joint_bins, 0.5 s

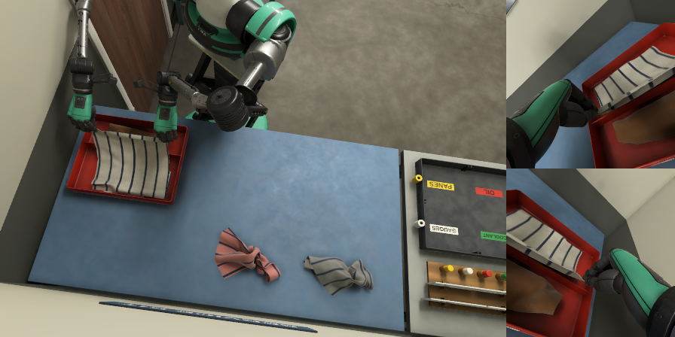R joints 70 53 -83 99 59 -36 20, 557 -134 944, 15 10 -98, 81 56 18, 0, tips 14 47 124, 23 51 126, 4 47 125, -13 47 122, -28 49 109. L joints 101 20 -122 120 50 -97 141, 410 77 944, 16 10 -98, -80 -56 -19, 0, tips 13 -45 124, 20 -51 126, 3 -47 125, -13 -47 122, -27 -49 109. Torso joints 329. Base. Camera 655 625 2083, -31 -19 -93, -66 75 7

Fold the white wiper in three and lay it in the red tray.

133 113 130 112 134 123 123 0 128 128 128 128 128 128 128 128 128 128 128 128 128 128 128 133 139 127 124 126 137 115 0 128 128 128 128 128 128 128 128 128 128 128 128 128 128 128 128 128 128 128
